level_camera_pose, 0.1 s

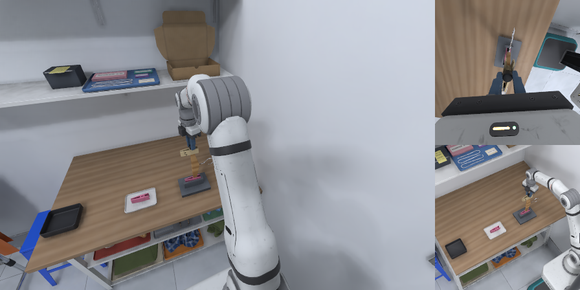R -122 489 628, 0 100 0, 63 0 -78, 21. Base. Camera 768, 0 61 79, 100 0 0
R470622407500600500563500422021 B500500500

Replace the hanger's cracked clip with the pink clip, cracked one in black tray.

R470622407499600500593500464000
